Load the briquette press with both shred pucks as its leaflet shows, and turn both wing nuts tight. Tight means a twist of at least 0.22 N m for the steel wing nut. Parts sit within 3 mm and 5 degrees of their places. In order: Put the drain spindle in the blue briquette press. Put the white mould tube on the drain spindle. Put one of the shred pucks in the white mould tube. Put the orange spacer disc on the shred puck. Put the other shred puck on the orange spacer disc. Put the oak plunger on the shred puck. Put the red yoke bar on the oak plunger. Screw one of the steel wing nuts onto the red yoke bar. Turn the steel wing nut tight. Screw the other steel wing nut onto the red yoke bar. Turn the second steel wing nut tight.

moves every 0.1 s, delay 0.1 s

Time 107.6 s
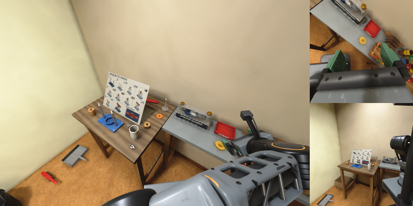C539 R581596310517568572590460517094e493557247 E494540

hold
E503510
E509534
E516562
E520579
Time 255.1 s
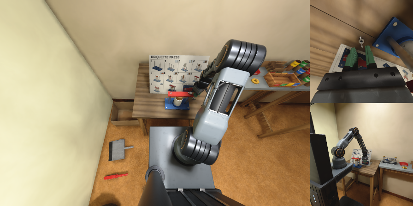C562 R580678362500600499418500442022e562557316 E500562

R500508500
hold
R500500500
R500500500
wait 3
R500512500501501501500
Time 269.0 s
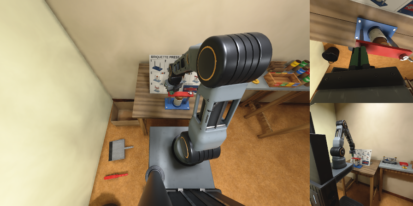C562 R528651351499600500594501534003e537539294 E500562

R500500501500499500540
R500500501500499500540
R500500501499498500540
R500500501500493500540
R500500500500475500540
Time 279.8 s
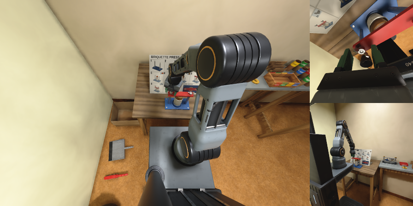C562 R528651351500600500588500452050e537539294 E500562

R500500500500506500460
R501500500500524500462
R500500500500544500500
R500500500500553500500
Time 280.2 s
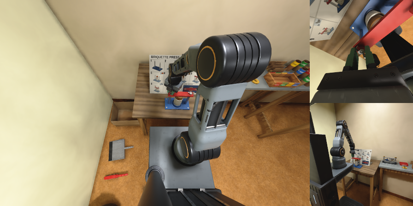C562 R528651351500600500572500431016e537539294 E500562

R500500500500554500500
R500500500500554500500
R500500500499555500500
R500500500499555500500
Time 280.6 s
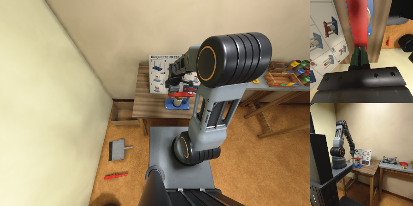C562 R528651351499600500497500400003e537539294 E500562

R500500500500554500500
R500500500500554499500
R500500500499554499500
R500500501499554500500
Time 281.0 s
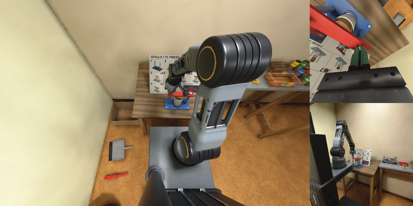C562 R528651351500600500424500435003e537539294 E500562

R500500501499554500500
R500500501499554500500
R500500501499554500500
R500500501499555500500
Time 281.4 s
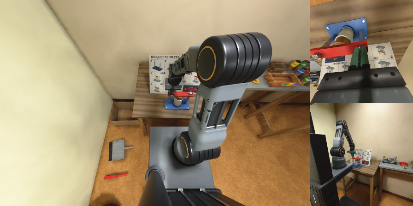C562 R528651351500600501401499512003e537539294 E500562

R500500501499555500500
R500500501499554500500
R500500500499554500500
R500500500499554501500
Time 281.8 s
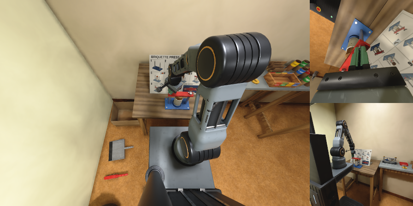C562 R528651351500600500442500582003e537539294 E500562

R500500500499554501500
R500500500500554501500
R500500500500554501500
R500500500500555501500
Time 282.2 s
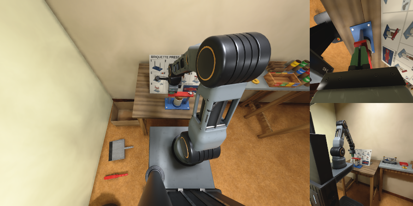C562 R528651351500600500521500598003e537539294 E500562

R500500500500555500500
R500500500500554500500
R500500500500550500500
R500500500500531500500
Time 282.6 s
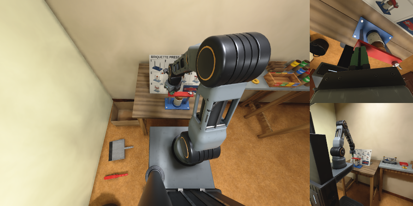C562 R528652351500600500586500551003e537540294 E500562

R500500500500511500500
hold
hold
R500500500500499500540
R500500500500499500540
